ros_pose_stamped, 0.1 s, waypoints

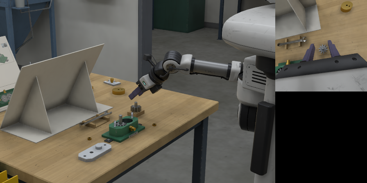R 860 -98 85, 70 16 -70, 22 -98 0, 45. Base. Camera -402 1027 683, 70 -63 -33, -67 -74 0
pose: {position: {x: 0.8596, y: -0.0983, z: 0.0853}, orientation: {x: -0.916, y: -0.102, z: -0.385, w: 0.045}}
gripper: {position: 0.0446}
base: {forward: 0.0000, left: 0.0000, turn_left: 0.000}

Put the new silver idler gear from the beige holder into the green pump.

pose: {position: {x: 0.8591, y: -0.0986, z: 0.0827}, orientation: {x: -0.916, y: -0.102, z: -0.385, w: 0.045}}
base: {forward: 0.0001, left: -0.0001, turn_left: 0.000}
